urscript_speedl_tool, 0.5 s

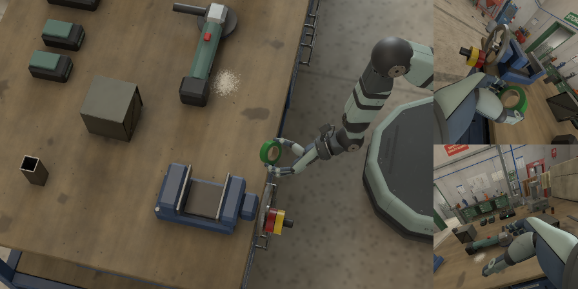R 224 1518 1221, -62 38 -69, -75 -1 66, 81, tips 13 -10 103, 18 89 104, 3 90 105, -11 90 102. L 59 1713 779, -91 11 40, 33 -36 87, 55, tips 13 -5 105, 18 -72 106, 3 -73 105, -10 -68 102. Camera 1791, -5 90 43, 100 5 0

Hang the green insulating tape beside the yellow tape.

speedl(in_tool([0.000, 0.000, 0.001, 0.00, 0.00, 0.00]), a=5) # right
rq_move(0) # right
set_thumb([0.000, 0.000, 0.000]) # right
set_index([0.000, 0.000, 0.000]) # right
set_middle([0.000, 0.000, 0.000]) # right
set_ring([0.000, 0.000, 0.000]) # right
speedl(in_tool([-0.044, -0.053, -0.109, 0.32, 0.37, -0.49]), a=5) # left
rq_move(127) # left
set_thumb([0.000, 0.000, 0.000]) # left
set_index([0.000, 0.000, 0.000]) # left
set_middle([0.000, 0.000, 0.000]) # left
set_ring([0.000, 0.000, 0.000]) # left
